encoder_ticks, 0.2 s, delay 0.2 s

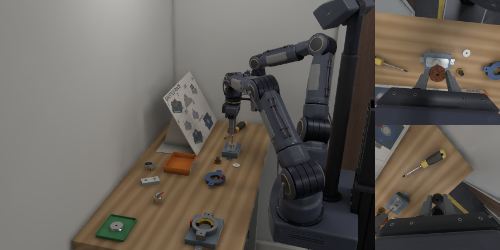R joints 67 6 39 98 -23 69 -164, 346 -456 999, 0 0 -100, -61 -80 0, 26. L joints -55 65 -3 52 -9 79 61, 405 -244 968, 0 0 -100, -8 100 0, 41. Torso joints 483. Base. Camera -4 1431 1737, 32 -86 -40, -94 -34 0
2809,2118,2493,3168,1783,2828,182,26,1419,2792,2009,2641,1949,2947,2738,41,483,0,0,2048

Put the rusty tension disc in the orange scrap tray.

2809,2118,2493,3168,1783,2828,183,17,1481,2722,1996,2720,1935,2924,2673,32,483,0,0,2048
